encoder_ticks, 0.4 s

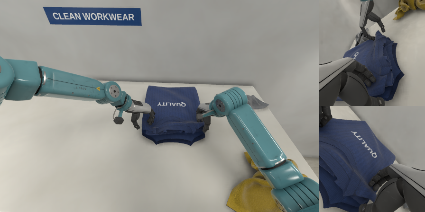R joints 45 17 -27 91 20 -86 20, 589 -181 868, -7 -1 -100, 99 11 -7, 45, tips 15 19 124, 22 79 125, 5 79 125. L joints 109 16 -138 73 -28 19 134, 591 67 869, 1 -1 -100, -50 86 -1, 39, tips 15 -21 125, 21 -74 126, 4 -74 125. Torso joints 289. Base. Head 0 41. Camera 160 0 1351, 75 0 -66, 0 -100 0
2558,2242,1746,3084,2275,1072,2278,45,15,19,124,22,79,125,5,79,125,3286,2226,479,2875,1731,2263,3574,39,15,-21,125,21,-74,126,4,-74,125,289,0,0,2048,2049,2519

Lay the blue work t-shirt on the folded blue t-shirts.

2510,2264,1753,3160,2268,1066,2295,42,15,23,124,21,78,125,5,78,124,3304,2256,466,2926,1726,2243,3571,43,16,-18,125,21,-75,126,4,-76,125,289,0,0,2048,2049,2519
